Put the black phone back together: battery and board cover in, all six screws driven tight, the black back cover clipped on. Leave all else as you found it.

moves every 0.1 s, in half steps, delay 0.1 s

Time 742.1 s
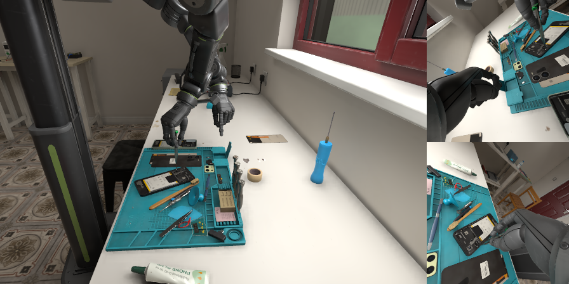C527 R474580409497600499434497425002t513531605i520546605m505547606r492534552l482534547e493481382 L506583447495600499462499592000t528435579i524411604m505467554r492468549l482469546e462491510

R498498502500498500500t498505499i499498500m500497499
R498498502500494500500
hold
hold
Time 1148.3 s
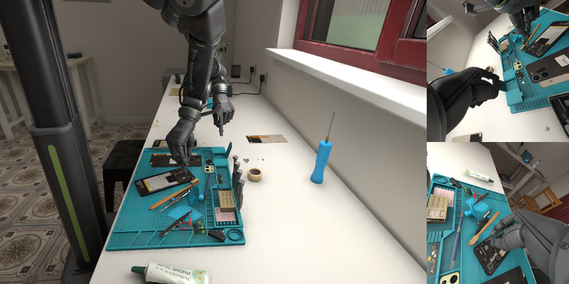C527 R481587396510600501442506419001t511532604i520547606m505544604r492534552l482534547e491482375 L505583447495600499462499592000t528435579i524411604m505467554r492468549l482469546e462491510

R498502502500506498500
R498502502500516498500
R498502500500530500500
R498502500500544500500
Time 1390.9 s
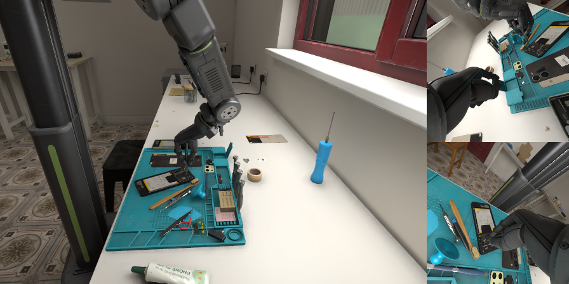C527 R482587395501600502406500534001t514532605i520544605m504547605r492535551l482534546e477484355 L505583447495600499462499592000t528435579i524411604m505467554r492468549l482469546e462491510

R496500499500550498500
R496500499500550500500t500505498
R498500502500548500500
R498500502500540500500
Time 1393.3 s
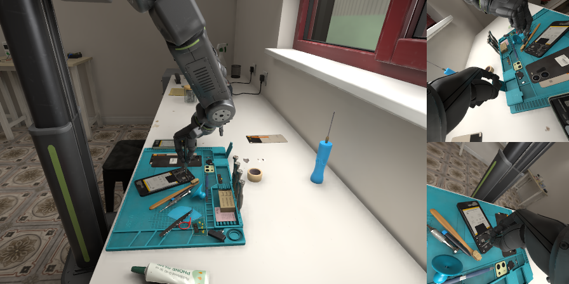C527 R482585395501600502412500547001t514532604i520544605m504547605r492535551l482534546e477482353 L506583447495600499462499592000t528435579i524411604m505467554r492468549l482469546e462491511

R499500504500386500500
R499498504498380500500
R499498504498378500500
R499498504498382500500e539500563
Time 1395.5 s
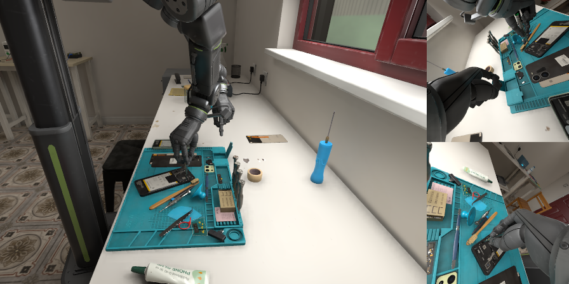C527 R482587396498600502441500419001t514532605i520544605m504547605r492535551l482534546e488484373 L506583447495600499462499592000t528435579i524411604m505467554r492468549l482469546e462491510

hold
R498500502
hold
hold
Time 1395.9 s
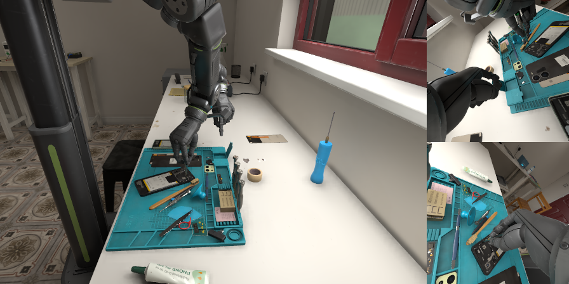C527 R482587396498600502441500419001t514532605i520544605m504547605r492535551l482534546e488484373 L506583447495600499462499592000t528435579i524411604m505467554r492468549l482469546e462491510

hold
hold
hold
R498502500
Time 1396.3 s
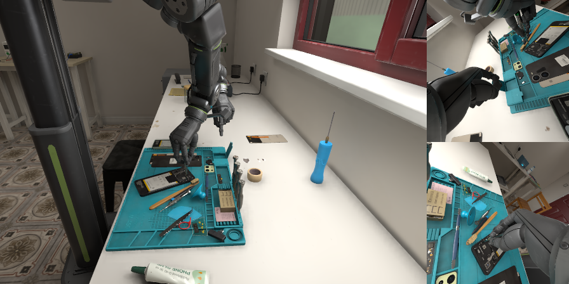C527 R482587396498600502441500419001t514532605i520544605m504547605r492535551l482534546e488485373 L505583447495600499462499592000t528435579i524411604m505467554r492468549l482469546e462491510

R498504500
hold
R498506502
R498506502500508500500
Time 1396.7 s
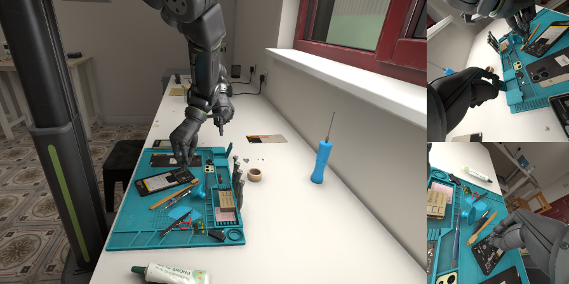C527 R482587396498600502441500419001t514532605i520544605m504547605r492535551l482534546e488485373 L505583447495600499462499592000t528435579i524411604m505467554r492468549l482469546e462491510

R498506502500516500500
R498504500500528500500
R498504498500538498500
R498502498500544498500
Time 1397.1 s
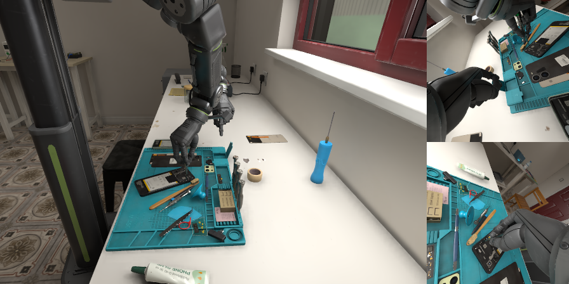C527 R482588396498600502432500427001t513532605i520544605m504547605r492535551l482534546e488485372 L505583447495600499462499592000t528435579i524411604m505467554r492468549l482469546e462491510

R498502498500548500500
R498502498500550500500
R498502498500552500500
R498502498500550500500
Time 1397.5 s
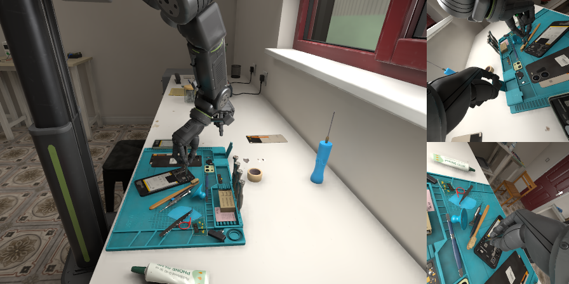C527 R482588396499600502415501447001t513532605i520543605m505547605r492535551l482534546e486485369 L505583447495600499462499592000t528435579i524411604m505467554r492468549l482469546e462491510

R498502498500550500500
R498502498500550500500
R498502498500550500500
R498502498500550500500
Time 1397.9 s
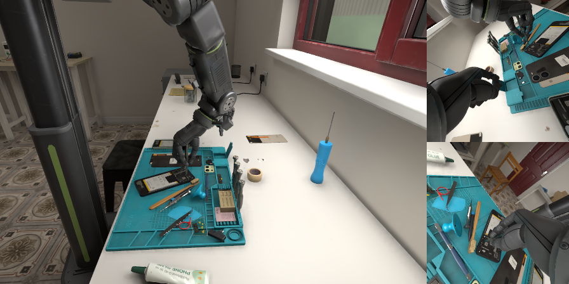C527 R483588396500600502404501473001t513532605i520543605m505548605r492535551l482534546e483485365 L505583447495600499462499592000t528435579i524411604m505467554r492468549l482469546e462491510

R498502500500550500500
R498502498500542500500
R498502500500534500500t502505498i500501500
R498502500500522500500
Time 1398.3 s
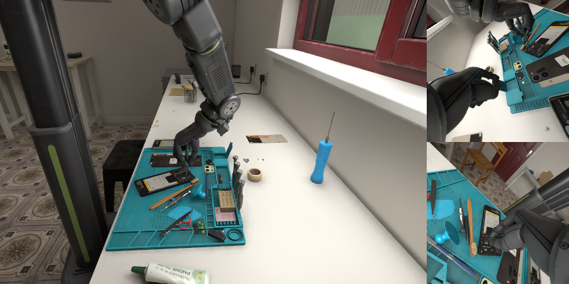C527 R483588395500600502400500496001t513532605i520543605m505548605r492535551l482534546e481485362 L505583447495600499462499592000t528435579i524411604m505467554r492468549l482469546e462491510

hold
hold
hold
hold
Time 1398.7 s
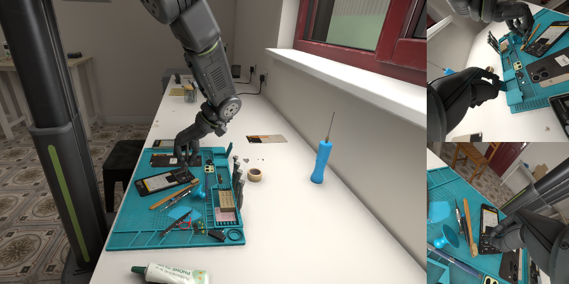C527 R483588395500600502400500501001t513532604i520544605m505548605r492535551l482534546e481485361 L505583447495600499462499592000t528435579i524411604m505467554r492468549l482469546e462491510

hold
hold
R496498499
R496494499
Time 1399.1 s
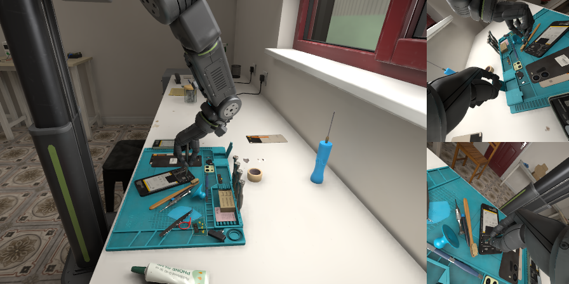C527 R483588395500600503400500501001t513532604i520544605m505548605r492535551l482534546e481485361 L505583447495600499462499592000t528435579i524411604m505467554r492468549l482469546e462491510

R498488500
R498484502500496500500
R498484502500482500500
R495490503500460500500e519494521
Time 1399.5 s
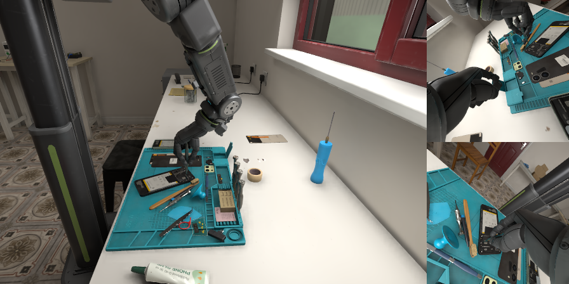C527 R483586395500600503400500499001t514533604i520545605m505547605r492535551l482534546e481484360 L506583446495600499462499592000t528435579i524411604m505467554r492468549l482469546e462491510

R495496503500432498500
R497498504500412498500
R497500504501398496500
R497500504501394496500
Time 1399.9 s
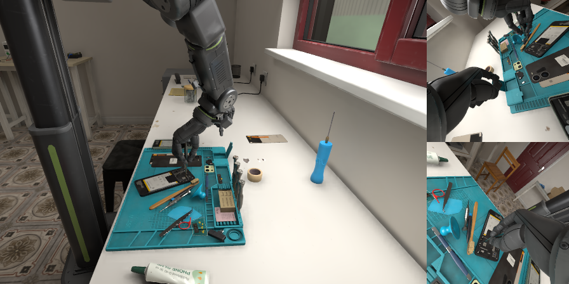C527 R482586396500600503409501458001t514533604i520545605m505547605r492535551l482534546e485484365 L506583447495600499462499592000t528435579i524411604m505467554r492468549l482469546e462491510

R495500503500404498500
R495498503500422498500
R498498502500450498500
hold
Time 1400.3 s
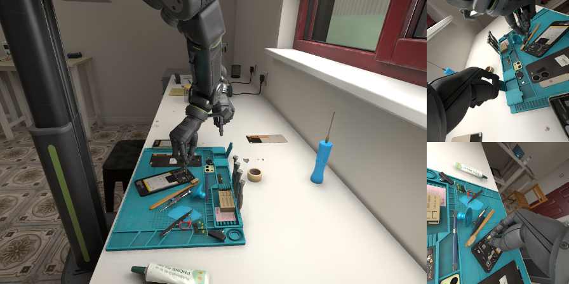C527 R482586396500600504438503421001t514533604i520545605m505547605r492535551l482534546e488484370 L505583447495600499462499592000t528435579i524411604m505467554r492468549l482469546e462491510

hold
R498500502498498500500
hold
hold
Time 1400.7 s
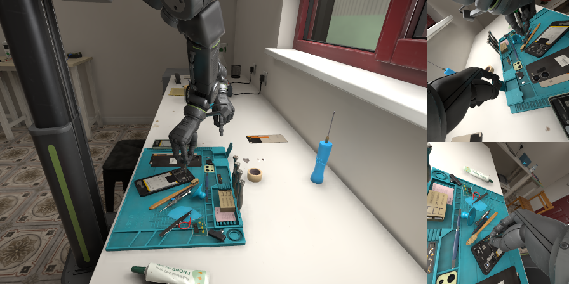C527 R482586396500600504442503419001t514533604i520545605m505547605r492535551l482534546e488484371 L506583446495600499462499592000t528435579i524411604m505467554r492468549l482469546e462491510

hold
R498500502
R498504502t499504499i500498500
R498506502
R498506502
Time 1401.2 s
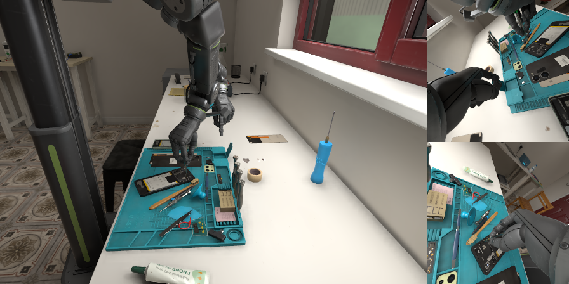C527 R482586396500600503442503419001t514533604i520545606m505547605r492535551l482534546e488484371 L506583447495600499462499592000t528435579i524411604m505467554r492468549l482469546e462491510

R498504502
hold
hold
hold
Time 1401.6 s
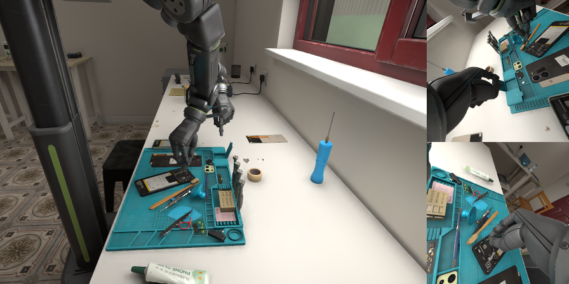C527 R482587396500600503442503419001t514532604i520544606m505547605r492535551l482534546e488485372 L506583447495600499462499592000t528435579i524411604m505467554r492468549l482469546e462491510

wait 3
R498496500
R498494500
R498492500
hold
hold
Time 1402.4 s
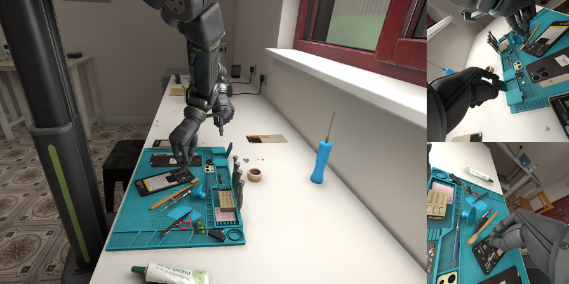C527 R482587396500600503442503419001t514532604i520544606m505547605r492535551l482534546e488484371 L506583447495600499462499592000t528435579i524411604m505467554r492468549l482469546e462491510

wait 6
R498502502
R498506502
R498506502
hold
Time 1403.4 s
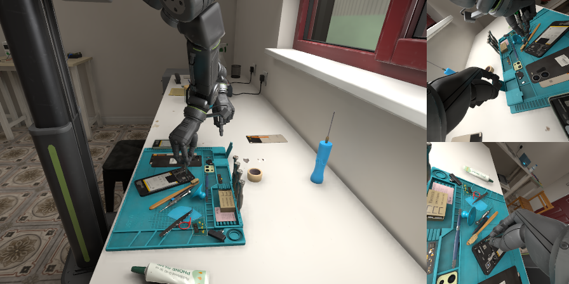C527 R482587396500600503442503419001t514532604i520544606m505547605r492535551l482534546e488485372 L506583447495600499462499592000t528435579i524411604m505467554r492468549l482469546e462491510

hold
hold
hold
hold
hold
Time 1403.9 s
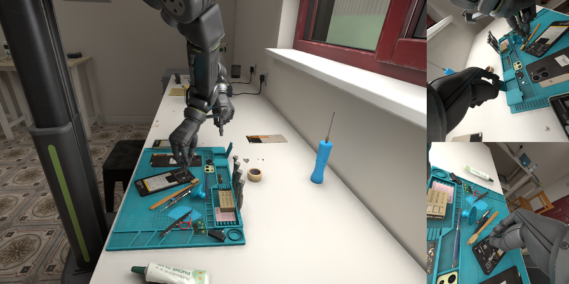C527 R482587396500600503442503419001t514532604i520544606m505547605r492535551l482534546e488485372 L506583447495600499462499592000t528435579i524411604m505467554r492468549l482469546e462491510

R498500500
R498502500
R498504500
R498504502
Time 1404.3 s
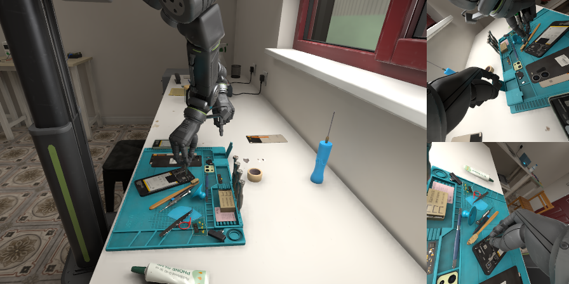C527 R482588396500600503442503419001t514532604i520544606m505547605r492535551l482534546e488485372 L505583447495600499462499592000t528435579i524411604m505467554r492468549l482469546e462491510

R498504502500508500500
R498504502500516500500
R498504500500528500500
R498504500500538500500
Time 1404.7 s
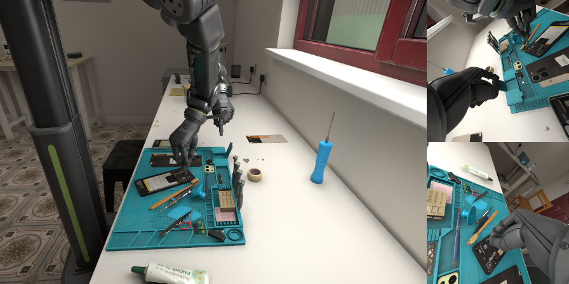C527 R482588396500600503438502422000t514532604i520544606m505547605r492535551l482534546e487485371 L505583447495600499462499592000t528435579i524411604m505467554r492468549l482469546e462491510

R498504498500544500500
R498504498500548500500
R498504500500550500500
R498502498500550500500
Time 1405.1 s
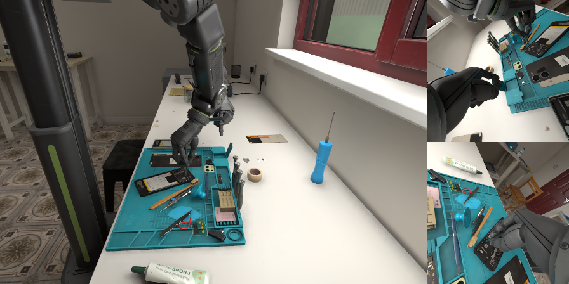C527 R482588396500600503421502439001t513532604i520543605m505547605r492535551l482534546e485485368 L505583447495600499462499592000t528435579i524411604m505467554r492468549l482469546e462491510

R498502498500550498500
R498502500500550498500
R498502500500550500500e491498482
R498502500502550500500
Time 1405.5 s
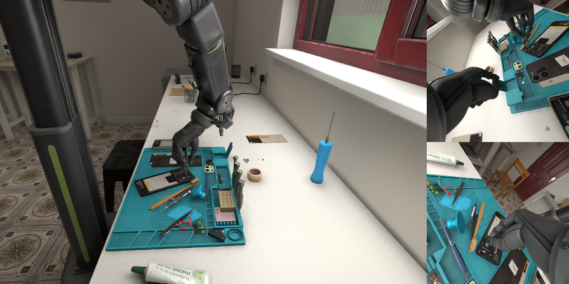C527 R482588395502600503407503462001t513532604i520543605m505547605r492535551l482534546e483485365 L505583447495600499462499592000t528435579i524411604m505467554r492468549l482469546e462491510

R498502500500550500500
R498502500500550500500
R498502500500550500500t501504499
R496500499500550500500
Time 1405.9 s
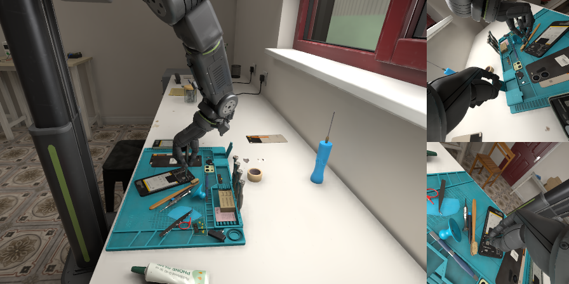C527 R482588395502600502401502489001t514532604i520543606m505547605r492535551l482534546e482485362 L505583447495600499462499592000t528435579i524411604m505467554r492468549l482469546e462491510

R496500499500550498500
R496500499500548500500
R498500500500542500500
R498500500500532500500
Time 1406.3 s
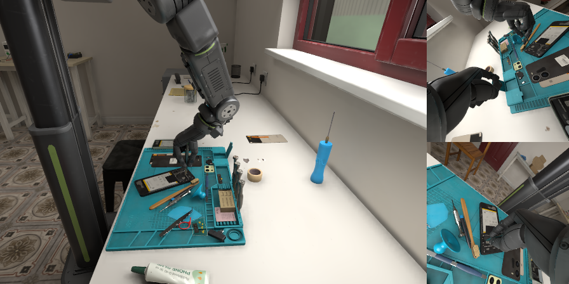C527 R482588395503600501401503516001t514532604i520544606m505547605r492535551l482534546e479485358 L505583447495600499462499592000t528435579i524411604m505467554r492468549l482469546e462491511

R498500500500520498500
hold
hold
R498500502500502500500
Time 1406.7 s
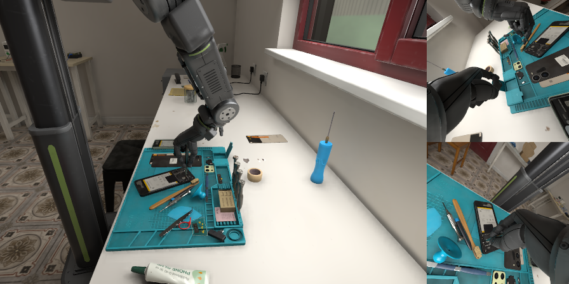C527 R482588395503600501404503527001t514532604i520544606m505547605r492535551l482534546e478485356 L505583447495600499462499592000t528435579i524411604m505467554r492468549l482469546e462491511

hold
Ri499498499
hold
hold
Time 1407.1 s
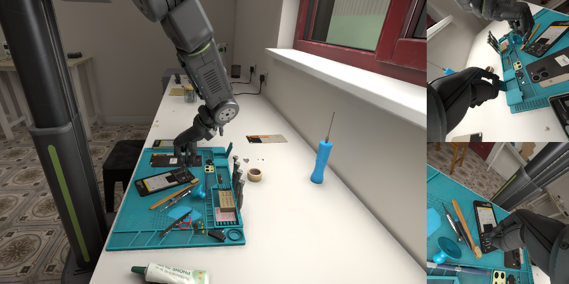C527 R482588395503600501404503527000t514532604i520544605m505547605r492535551l482534546e478485356 L505583447495600499462499592000t528435579i524411604m505467554r492468549l482469546e462491511

hold
hold
hold
hold
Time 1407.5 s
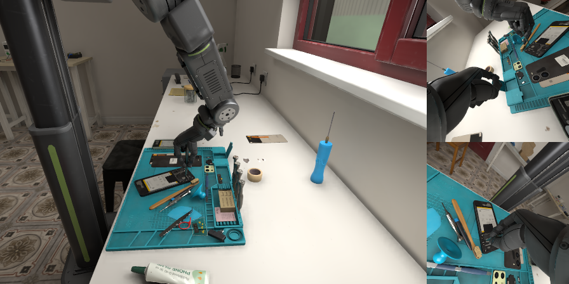C527 R482588395503600501404503527001t514532604i520544605m505547605r492535551l482534546e478485356 L505583447495600499462499592000t528435579i524411604m505467554r492468549l482469546e462491511

hold
hold
hold
hold
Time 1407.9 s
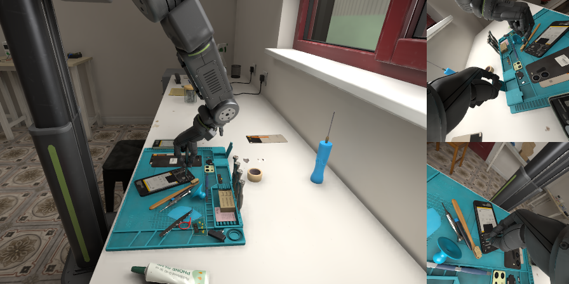C527 R482588395503600501404503527001t514532604i520544605m505547605r492535551l482534546e478485356 L505583447495600499462499592000t528435579i524411604m505467554r492468549l482469546e462491511

hold
hold
hold
hold
